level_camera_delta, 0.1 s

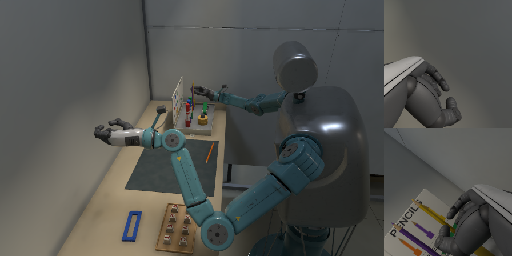R -3 651 1556, -82 -18 -54, -54 -5 84, 7, tips 18 32 106, 18 63 108, 6 44 74. L -269 418 747, -73 -6 68, 68 -2 73, 7, tips 18 -31 106, 18 -63 108, 6 -44 74. Base. Camera 776, 0 50 87, 100 1 0

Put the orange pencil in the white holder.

R511497505501499499501t500499500i500500500m500500500 L500500500500500500501t500500501i500500500m500500500 B500500500
